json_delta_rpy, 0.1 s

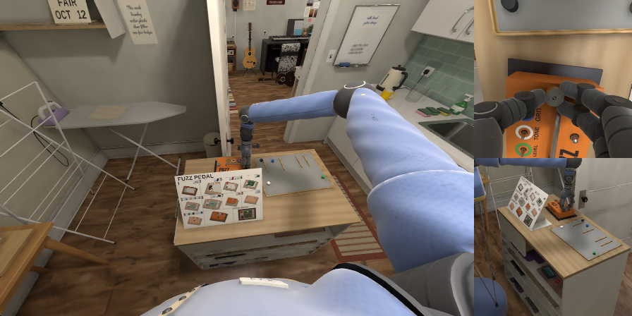R 821 -157 81, 0 1 -100, -100 6 0, 15, tips 0 -21 175, 15 18 177, -15 16 177. Base. Camera 138 -16 867, 68 -9 -73, -13 -99 0

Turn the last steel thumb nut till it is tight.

{"arm": {"position": {"x": -0.3, "y": 0.7, "z": 0.3}, "rotation": {"roll": -0.2, "pitch": -0.2, "yaw": 10.1}, "grip": 0.11, "index": {"index_x": 0.0, "index_y": 0.9, "index_z": 0.2}, "middle": {"middle_x": 0.0, "middle_y": 1.1, "middle_z": 0.3}}}
